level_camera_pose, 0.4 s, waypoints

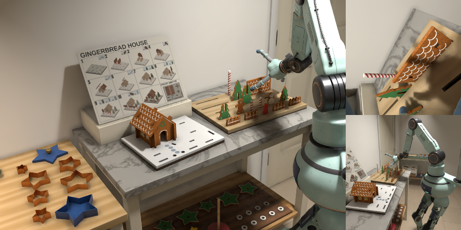R 393 640 1716, -43 47 77, 24 88 -41, 142, tips 0 -107 129, 93 54 130, -93 53 131. Camera 1628, -2 44 90, 100 5 0
R598660679457547577524588459142t500500500i500500500m500500500

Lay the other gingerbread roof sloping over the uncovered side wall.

R593665688457547577524588459142t500506505i494497503m505497503
